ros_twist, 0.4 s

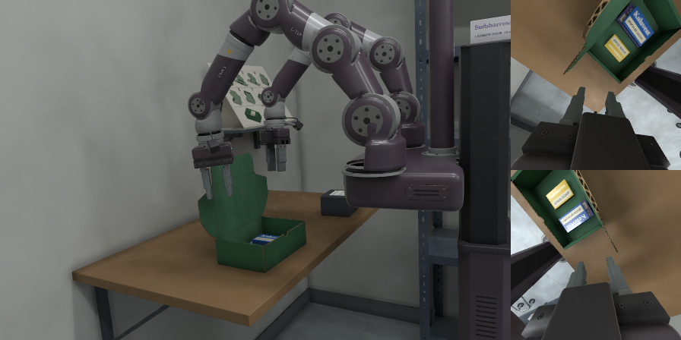R 435 -131 227, -2 10 -100, 89 -45 -6, 40. L 447 194 219, -3 -8 -100, -89 -45 6, 40. Base. Camera -125 1056 433, 47 -87 -16, -88 -46 -8

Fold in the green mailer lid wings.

right_twist: {linear: {x: 0.108, y: -0.001, z: 0.025}, angular: {x: 0.14, y: -0.15, z: 0.78}}
right_gripper: {position: 0.040}
left_twist: {linear: {x: 0.126, y: -0.019, z: 0.042}, angular: {x: -0.18, y: -0.17, z: -1.03}}
left_gripper: {position: 0.040}
cmd_vel: {linear: {x: 0.000, y: 0.000}, angular: {z: 0.000}}
